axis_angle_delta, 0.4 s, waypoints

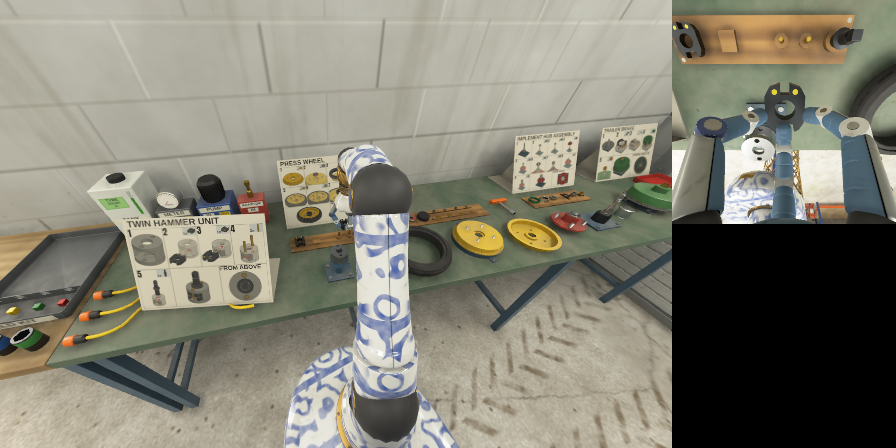R 530 -191 1019, 0 0 -100, -70 -71 -1, 25, tips 0 -29 146, 27 16 147, 0 0 143. Base. Camera 15 113 1557, 67 -34 -66, -45 -89 0

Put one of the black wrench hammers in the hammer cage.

position: -5.0 2.9 -0.1; rotation: -0.17 -0.98 0.09 0.1; gripper: 1.0; thumb: 0.0 0.9 -0.3; index: -0.9 -1.1 -0.4; middle: 0.3 -0.1 -0.2
base: 0.0 0.0 0.0
